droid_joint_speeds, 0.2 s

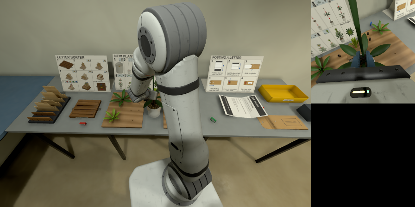R joints -17 18 133 86 -41 141, 542 -5 200, 57 -51 -64, -66 -75 0, 17. Torso joints 485. Base. Camera -1 130 739, 63 -17 -75, -26 -97 0

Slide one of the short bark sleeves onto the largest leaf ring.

[0.00, 0.02, -0.01, -0.01, 0.00, 0.01, 0.77, 0.000, 0.000, 0.000, 0.00]
